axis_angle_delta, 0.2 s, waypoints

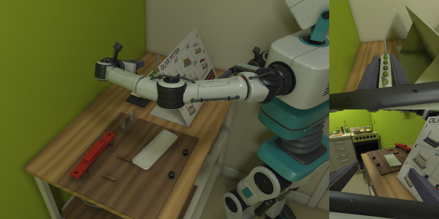R 275 145 156, -17 97 -16, 97 13 -21, 128. L 566 415 218, 48 -79 -38, -84 -54 6, 29. Base. Camera -406 949 885, 63 -44 -64, -56 -83 2

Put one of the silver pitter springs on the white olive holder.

right position: 0.0 0.0 0.0; rotation: -0.74 -0.38 -0.56 0.1
left position: -2.4 2.2 -1.1; rotation: 0.44 0.70 0.56 14.3
base: 0.0 0.0 0.0
